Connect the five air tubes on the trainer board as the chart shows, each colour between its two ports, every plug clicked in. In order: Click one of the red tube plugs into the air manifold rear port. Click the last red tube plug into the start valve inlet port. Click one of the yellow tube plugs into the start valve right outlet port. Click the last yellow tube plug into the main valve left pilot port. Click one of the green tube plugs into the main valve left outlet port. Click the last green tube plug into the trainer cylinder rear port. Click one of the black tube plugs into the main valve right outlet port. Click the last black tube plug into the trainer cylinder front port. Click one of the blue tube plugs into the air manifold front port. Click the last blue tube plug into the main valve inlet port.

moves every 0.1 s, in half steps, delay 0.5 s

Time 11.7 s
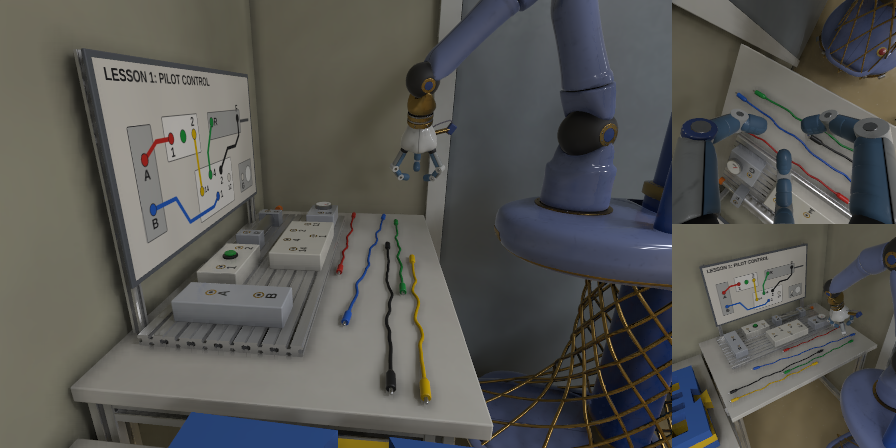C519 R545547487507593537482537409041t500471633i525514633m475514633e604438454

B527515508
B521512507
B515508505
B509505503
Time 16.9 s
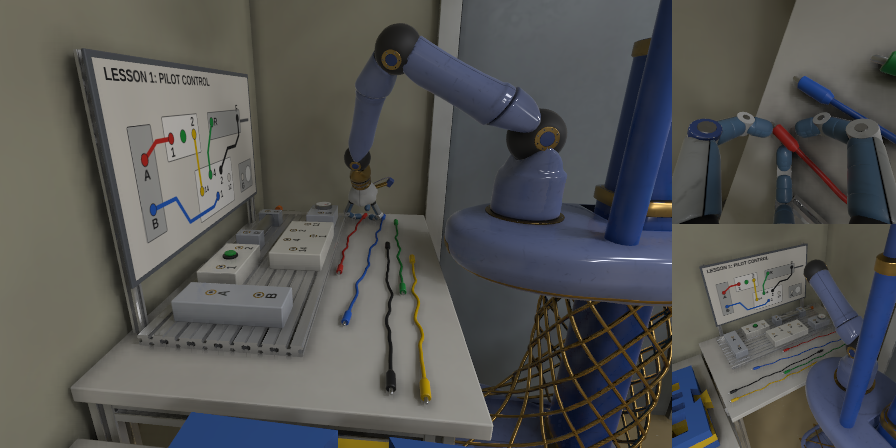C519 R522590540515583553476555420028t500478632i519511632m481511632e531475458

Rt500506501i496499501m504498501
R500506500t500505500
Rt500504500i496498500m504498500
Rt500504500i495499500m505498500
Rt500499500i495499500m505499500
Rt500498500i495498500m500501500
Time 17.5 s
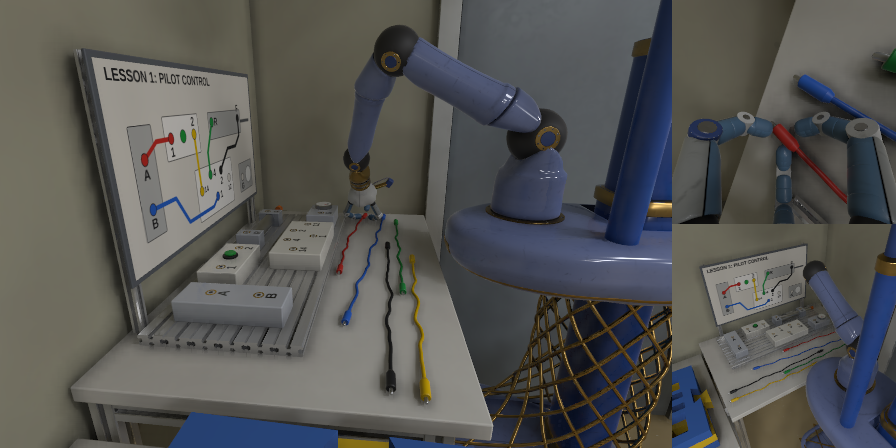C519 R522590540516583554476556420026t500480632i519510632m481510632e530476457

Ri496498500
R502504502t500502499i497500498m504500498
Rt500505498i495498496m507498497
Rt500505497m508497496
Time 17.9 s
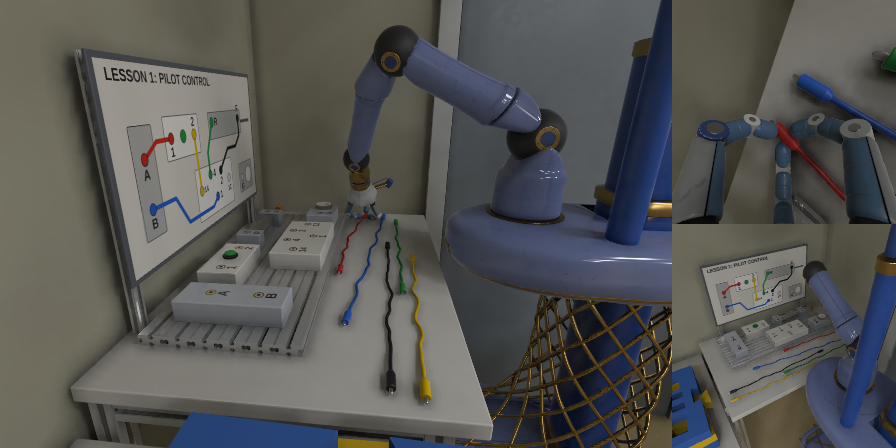C519 R522590540516583554476556420017t500484633i515507632m485507633e530476457

Rt500503499i496499497m506498497
R502502500i495499497
R502492500i494498496m507498497
R502480500i493498495m507498496
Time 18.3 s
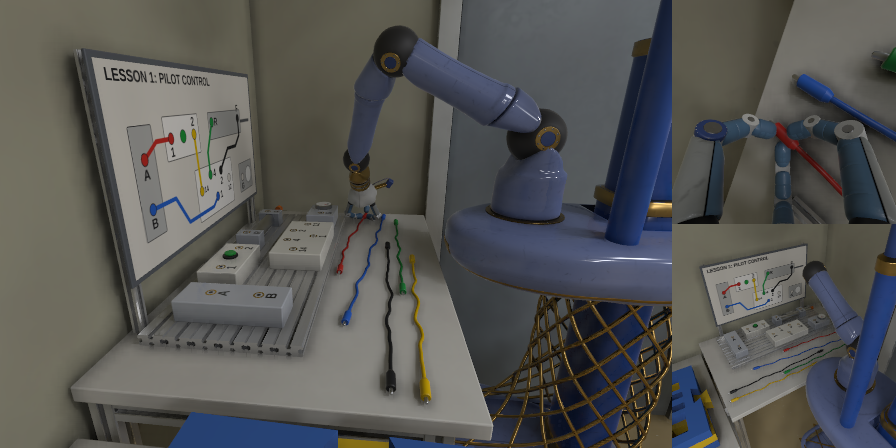C519 R522590540516583554476556421015t500483632i512506632m486507632e530476457

R500468500t500502500i492498495m508498496
R500462500t500502499i491497494m509497494
R500458500t500502499i490497494m510497494
R500462500t500502499i490497493m511497493
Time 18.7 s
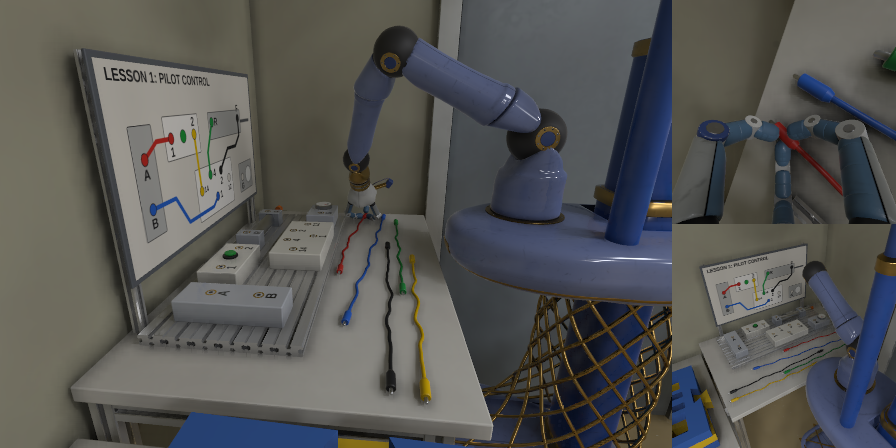C519 R522590540516583554476556421012t500485630i512505632m487506632e530476457

R500476500t500502499i489497492
Rt500503499i488496491m512496492
hold
Rt500502500i487496491m513497491
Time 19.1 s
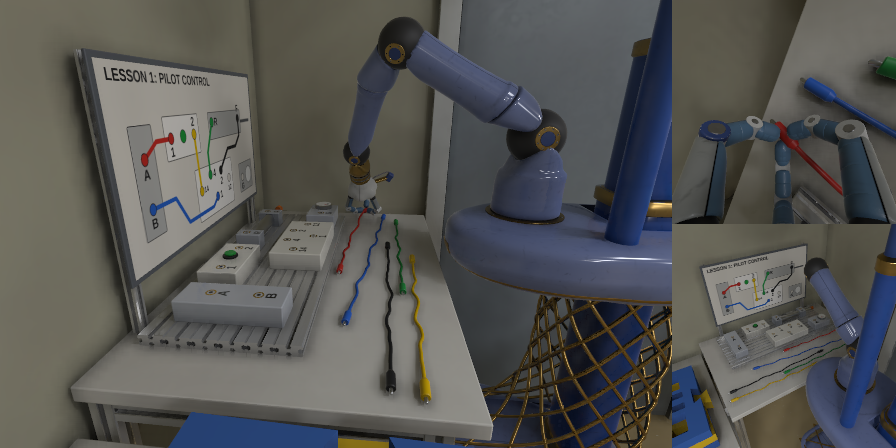C519 R522583540516583554476556421011t500487630i512505632m487506632e534469456

hold
Ri487497491
Rt500500501
hold
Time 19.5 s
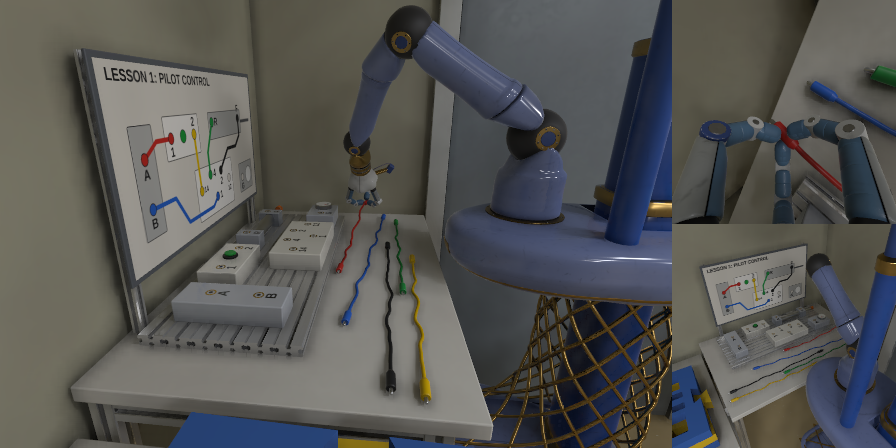C519 R522579540516583554477556420011t500488630i512505632m487506632e536467456

Rm514497491
R497486493489500502500i487498491
R495466483474500507500e556442548
R495448474462500508500e581428565
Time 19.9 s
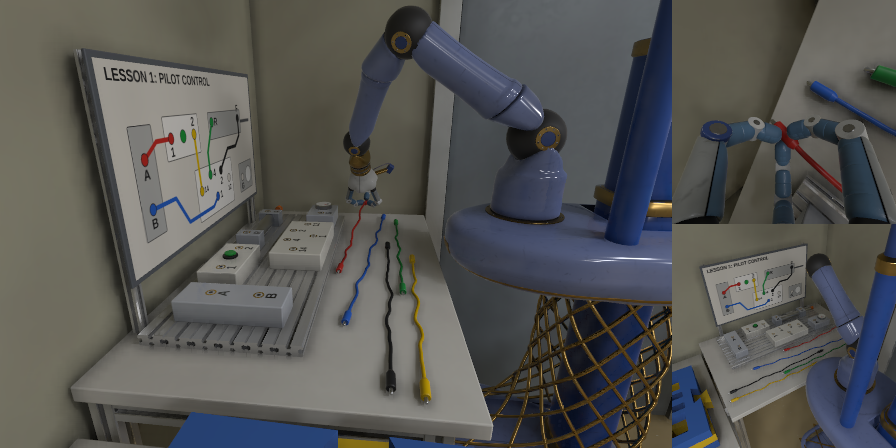C519 R522579540516583554477556421010t500488630i512505632m487506632e535467456

R492438468455498509500e592432570
R491432465451496510500t500500501m514497490e590446561
R490428461449496512500e576460550
R485428452449496512500t500499502
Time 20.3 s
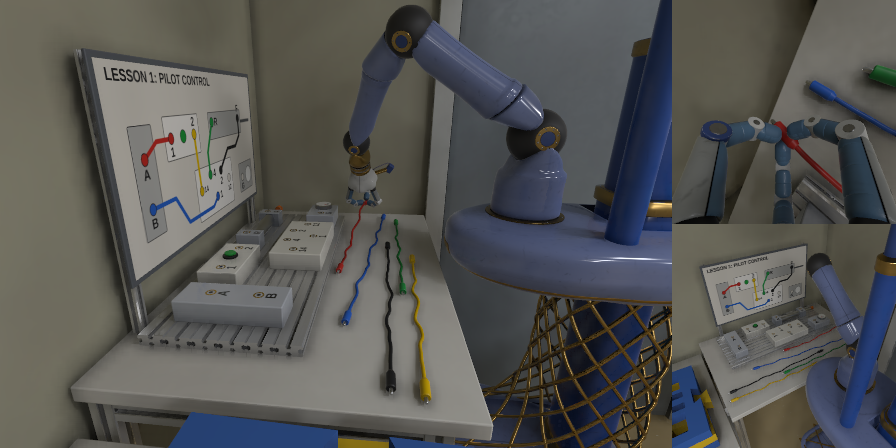C519 R522578539515584551476554419010t500488630i512505632m487506632e537465457

R481428445449496512500i487498491
R478434438449494510500
R477440434447494510500
R472448427447494510500m514497490
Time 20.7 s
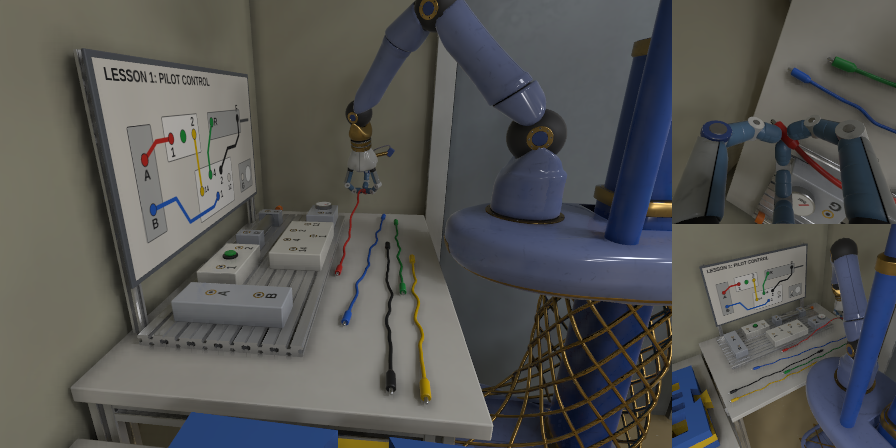C519 R520566532509597524475526407010t500488630i512506632m487506632e554452470

R469452420449494508500
R465458411458494508500
R462464405466494505500
R461470400477492503500
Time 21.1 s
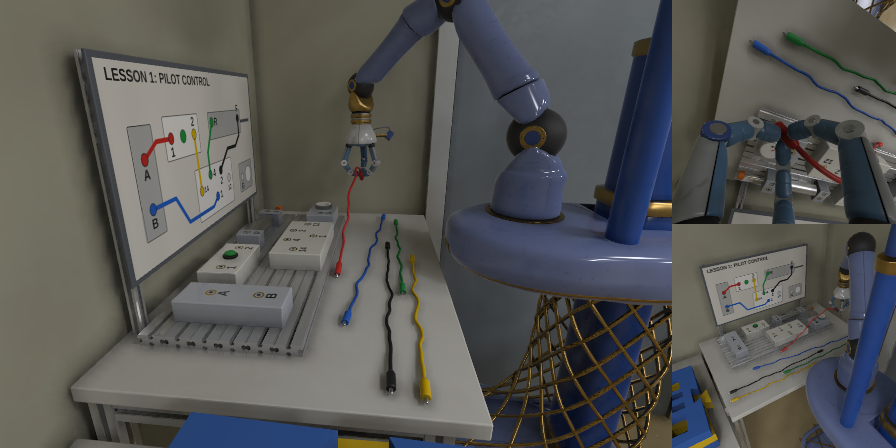C519 R516550517500599485478485404011t500487631i512506632m488506632e565447477

R461474400489492504500
R460480396495494505500i486499491
R460484396498494508500
R460490398498496508500
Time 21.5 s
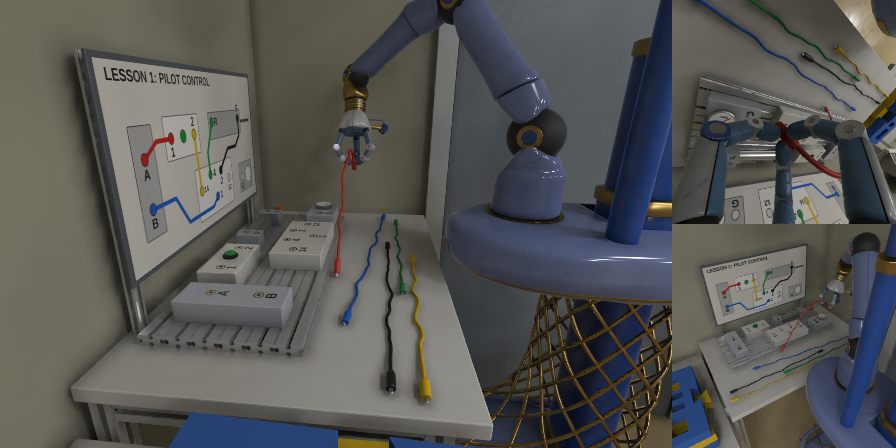C519 R509541501496590457483457411011t500487631i512506632m488506632e566448479

R460494398498496508500
R458498397496496509500
R458502397496498511500
R457504399496500511500
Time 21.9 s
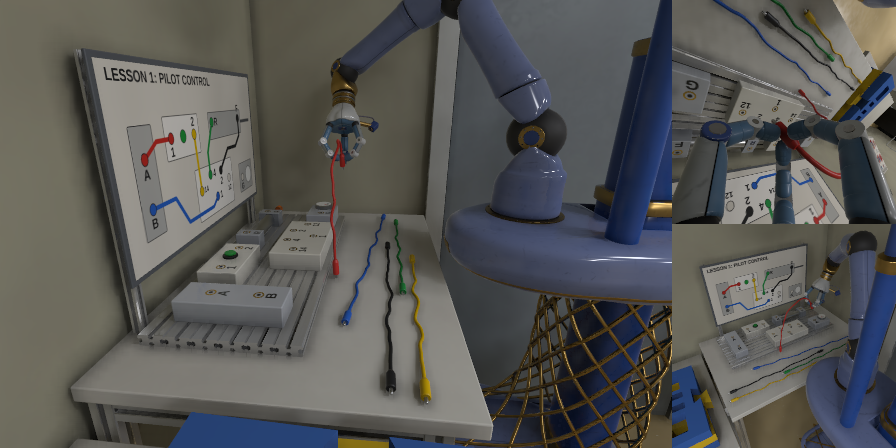C519 R500535477496586448490448415011t500487631i512506632m487506632e566445471

R457504399496500509500e484504470
R455506401494500509500
R455508401494500509500
R454508403494500509500
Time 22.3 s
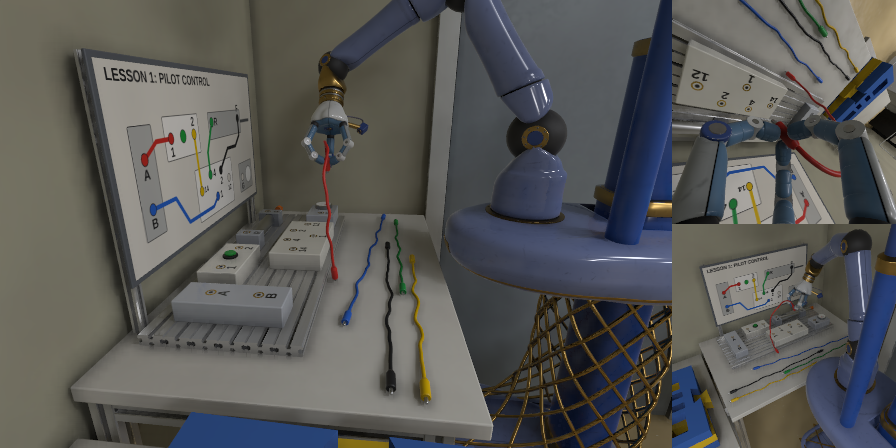C519 R491534455492585447496447415011t500487631i512506632m487506632e564444465

R454508403492500509500
R456510407492500509500
R460508418493500507500
R465506430495500505500
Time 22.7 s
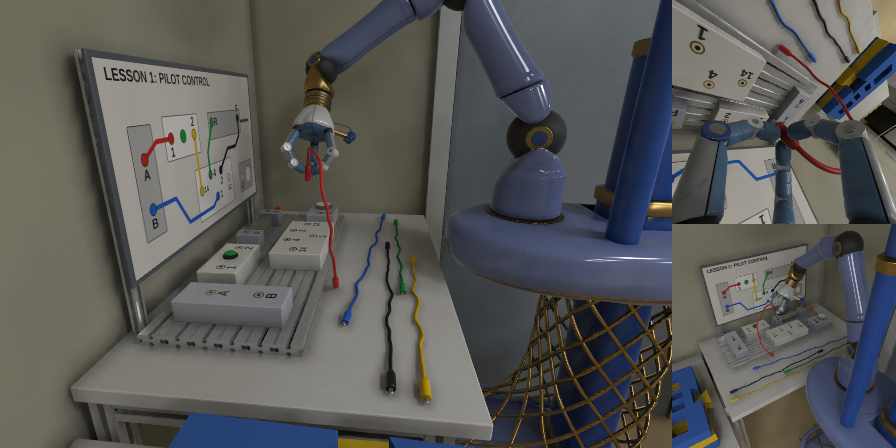C519 R482535435488583445499444417011t500487631i512506632m487506632e561445460

R469506441495500505500
R477506452495500505500
R483504464495500503500
R488500479
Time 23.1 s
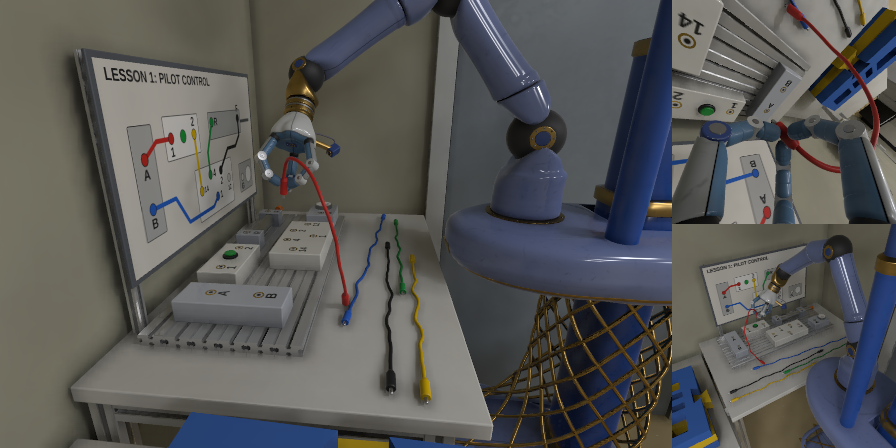C519 R472537412484579441503440420011t500487631i512506632m487506632e553450455

hold
R498500500
hold
R500500500
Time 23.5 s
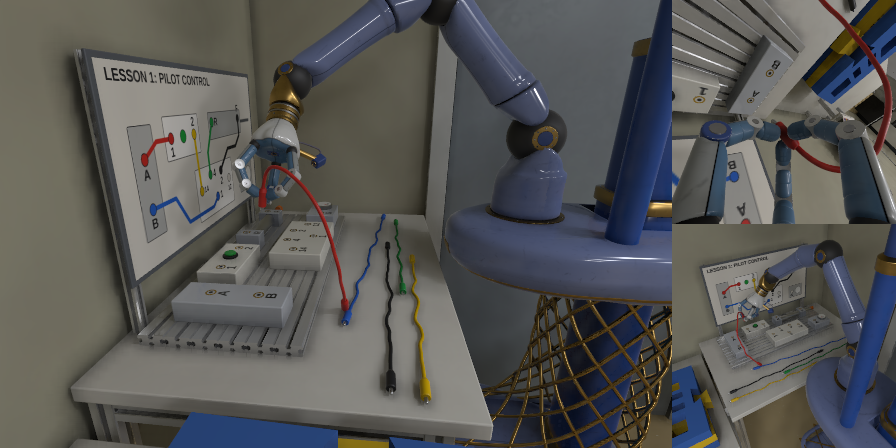C519 R466538400482576438505438422011t500487631i512506632m487506632e548453452

hold
R504486499
R509464498498500498500
R515440495
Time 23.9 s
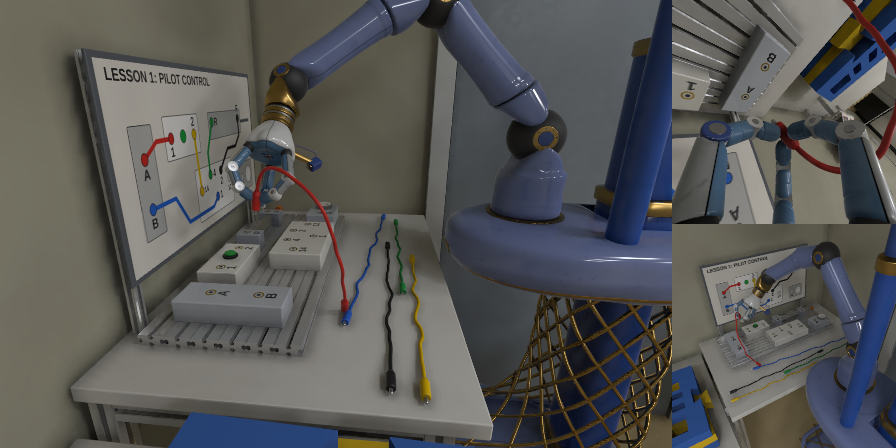C519 R465538398482576437506437422011t500487631i512506632m488506632e547454452

R520426490497500495500
R528420481
R536420473
R544430466500498498500
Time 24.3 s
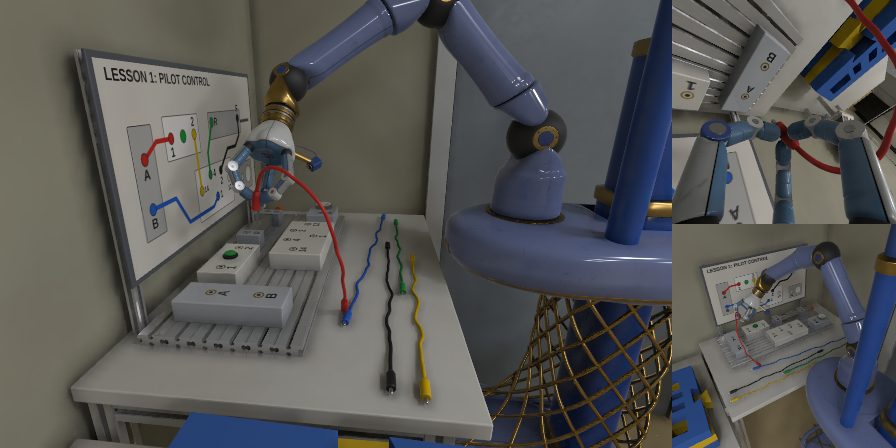C519 R465538398482576437505437422011t500487631i512506632m488506632e548453452

R549444461
R545460460
R542470464
R535478468
